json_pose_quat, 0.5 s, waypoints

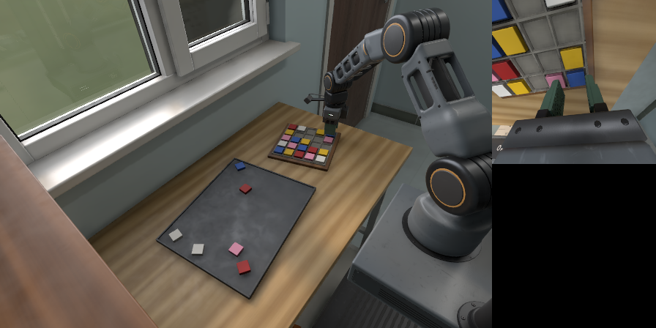R 486 -279 54, 0 0 -100, 27 -96 0, 37. Base. Camera 106 545 689, 54 -51 -67, -75 -66 -9
{"arm": {"position": [0.486, -0.279, 0.054], "rotation": [0.001, -0.990, -0.139, -0.002], "gripper": 0.037}, "base": [0.000, 0.000, 0.000]}

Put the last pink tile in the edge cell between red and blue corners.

{"arm": {"position": [0.478, -0.179, 0.084], "rotation": [0.003, -0.991, -0.136, 0.000]}, "base": [0.001, 0.000, 0.000]}
